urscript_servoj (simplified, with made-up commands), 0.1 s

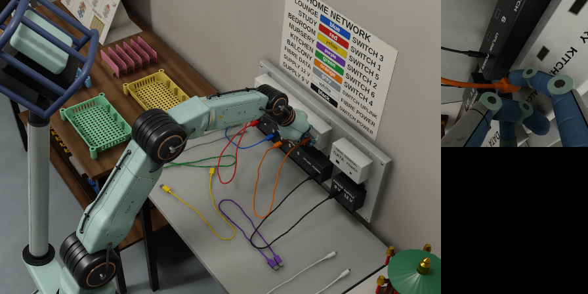R joints -2 19 75 -9 38 10, 679 4 231, 58 -7 -81, 81 -2 58, 21, tips 0 29 103, 13 -6 141, -12 -6 140. Torso joints 114. Base. Camera -269 -919 1465, 40 59 -70, 83 -56 1
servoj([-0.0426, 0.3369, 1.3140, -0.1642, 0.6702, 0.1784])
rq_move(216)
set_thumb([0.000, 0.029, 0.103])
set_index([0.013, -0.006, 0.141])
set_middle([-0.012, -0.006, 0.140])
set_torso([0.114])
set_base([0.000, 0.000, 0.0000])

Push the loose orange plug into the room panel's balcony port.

servoj([-0.0410, 0.3671, 1.2703, -0.1589, 0.6790, 0.1726])
rq_move(243)
set_thumb([0.000, 0.028, 0.103])
set_index([-0.010, -0.003, 0.130])
set_middle([0.009, -0.001, 0.131])
set_base([0.000, 0.000, -0.0001])
